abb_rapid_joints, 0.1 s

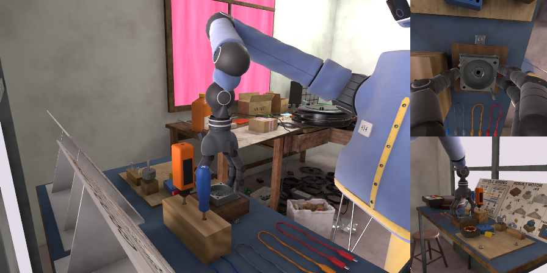R joints 119 22 -109 121 -69 19 -23, 601 -1 66, 0 0 -100, -85 -53 0, 78, tips 0 -51 176, 15 49 178, -15 49 178. Torso joints 518. Base. Camera 686 665 401, -6 -96 -26, -100 7 0
MoveAbsJ [118.9,21.6,-109.0,121.5,-69.5,18.6,-23.4], vmax, fine, tool0;
g_MoveTo 77.6;
Set_thumb [0.0,-51.0,176.3];
Set_index [15.2,49.1,177.6];
Set_middle [-15.2,49.1,177.6];
Set_torso [518.4];
Set_base [0.0,0.0,0.0];

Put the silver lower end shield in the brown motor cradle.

g_MoveTo 90.7;
Set_thumb [0.0,-57.6,176.3];
Set_index [15.2,56.2,177.6];
Set_middle [-15.2,56.1,177.6];
Set_base [0.2,-0.1,0.0];
